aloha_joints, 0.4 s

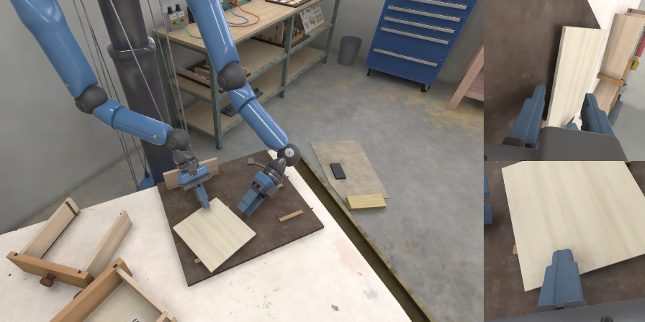R joints -43 3 80 -27 -51 -136, 491 63 776, 64 11 -76, 18 -98 0, 0. L joints 18 22 44 62 -78 -20, 568 170 784, 28 -82 -50, 16 -47 86, 43. Torso joints 716. Base. Camera 1039 -53 1511, -65 29 -70, 41 91 0
[0.311, 0.388, 0.768, 1.087, -1.355, -0.354, 0.46, -0.755, 0.060, 1.393, -0.470, -0.895, -2.373, 0.00, 0.716, 0.000, 0.000, 0.000]

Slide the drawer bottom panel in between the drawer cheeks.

[0.307, 0.400, 0.738, 1.091, -1.342, -0.368, 0.46, -0.754, 0.067, 1.362, -0.477, -0.874, -2.360, 0.00, 0.716, 0.000, 0.000, 0.000]
